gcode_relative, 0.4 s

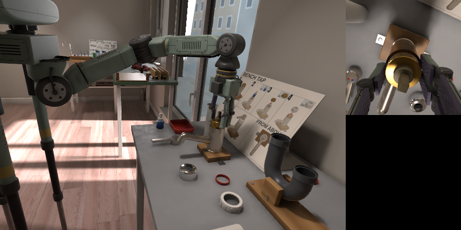R 803 -129 140, 0 0 -100, 51 -86 0, 47. Base. Camera 546 -754 402, 14 92 -37, 99 -13 7

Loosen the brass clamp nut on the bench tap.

G91 G1 X-0.1 Y0.3 Z0.3 A0.0 B0.0 C45.9 S37.3
